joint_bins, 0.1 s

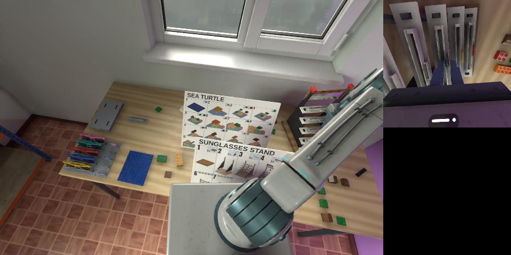R joints 53 61 4 73 -5 46 -142, 459 -485 132, 0 0 -100, -100 -9 0, 14. Torso joints 595. Base. Head 0 57. Camera -7 149 870, 54 0 -84, 0 -100 0

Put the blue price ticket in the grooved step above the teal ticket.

128 124 128 133 128 127 129 33 128 128 128 128 128 128
